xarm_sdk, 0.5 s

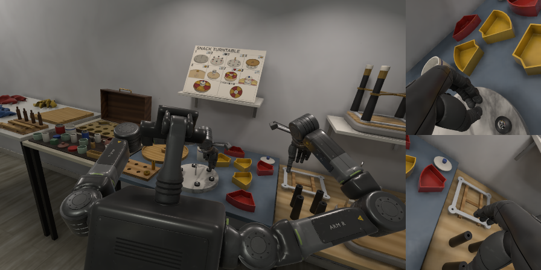R 538 -389 195, 1 0 -100, 92 -39 1, 96, tips 15 -12 123, 21 106 124, 4 106 125, -13 107 122, -28 104 102. L 622 -53 72, 1 0 -100, -98 18 -1, 2, tips 15 -39 123, 23 -56 125, 6 -56 125, -10 -40 61, -21 -39 56. Base. Camera -283 -138 594, 92 14 -37, 18 -98 8
right.set_servo_cartesian([538.5, -388.9, 195.1, 179.7, -0.2, 66.9])
right.set_gripper_position(850)
right.move_thumb(15.0, -12.0, 123.1)
right.move_index(21.1, 105.6, 124.2)
right.move_middle(4.0, 106.3, 125.3)
right.move_ring(-12.5, 106.7, 121.6)
right.move_little(-28.1, 104.4, 102.2)
left.set_servo_cartesian([622.2, -52.9, 72.0, -179.5, 0.2, -100.6])
left.set_gripper_position(17)
left.move_thumb(14.7, -39.1, 123.4)
left.move_index(23.2, -56.2, 125.1)
left.move_middle(6.2, -55.9, 124.8)
left.move_ring(-9.9, -40.4, 61.4)
left.move_little(-21.2, -38.6, 56.1)
base.move(0.0, 0.0, 0.0)

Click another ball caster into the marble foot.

right.set_servo_cartesian([539.5, -389.3, 193.3, 179.8, -0.1, 66.9])
right.move_thumb(14.9, -12.0, 123.1)
left.set_servo_cartesian([584.3, -64.6, 41.0, -179.9, 0.0, -100.1])
left.set_gripper_position(38)
left.move_thumb(14.6, -37.3, 123.9)
left.move_index(23.3, -56.9, 125.2)
left.move_middle(6.3, -56.7, 125.0)
left.move_ring(-9.9, -40.4, 64.6)
left.move_little(-20.9, -39.0, 59.4)
base.move(-0.1, -0.2, 0.0)
